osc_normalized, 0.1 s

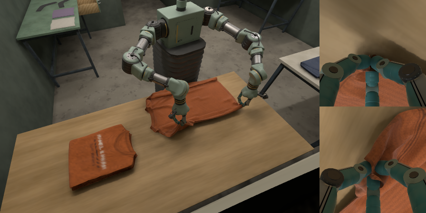R 594 -314 114, 28 -3 -96, -96 8 -28, 2, tips 0 -8 147, 9 5 146, -7 5 147. L 639 159 61, 10 -1 -99, 81 -57 9, 1, tips 0 5 147, 8 -6 147, -9 -6 145. Base. Camera 970 -626 893, -55 26 -79, 45 89 -2

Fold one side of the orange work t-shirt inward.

[-0.065, 0.006, 0.015, 0.003, 0.033, 0.003, 0.44, 0.000, 0.000, 0.000, 0.000, 0.000, 0.000, 0.000, 0.000, 0.000, -0.041, 0.004, 0.016, 0.010, 0.042, 0.003, 0.46, 0.000, 0.000, 0.000, 0.000, 0.000, 0.000, 0.000, 0.000, 0.000, 0.000, 0.000, 0.000]
